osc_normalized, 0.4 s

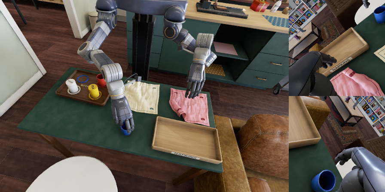R 665 70 109, -1 0 -100, 83 56 -1, 80, tips 15 -1 125, 24 94 126, 7 94 125, -10 40 66, -21 39 59. L 433 343 169, 0 0 -100, -100 0 0, 96, tips 15 12 123, 21 -106 124, 4 -106 125, -13 -107 122, -28 -104 102. Base. Camera 964 166 670, -64 -6 -77, -18 98 8

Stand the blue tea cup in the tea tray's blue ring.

[0.004, 0.002, -0.014, 0.000, 0.000, 0.000, -0.67, 0.000, 0.000, 0.000, 0.000, 0.000, 0.000, 0.000, 0.000, 0.000, 0.000, 0.000, 0.000, 0.000, 0.000, 0.000, 0.000, -0.002, 0.001, 0.000, 0.000, 0.000, -1.00, 0.000, 0.000, 0.000, 0.000, 0.000, 0.000, 0.000, 0.000, 0.000, 0.000, 0.000, 0.000, 0.000, 0.000, 0.000, 0.000, 0.000, 0.000]
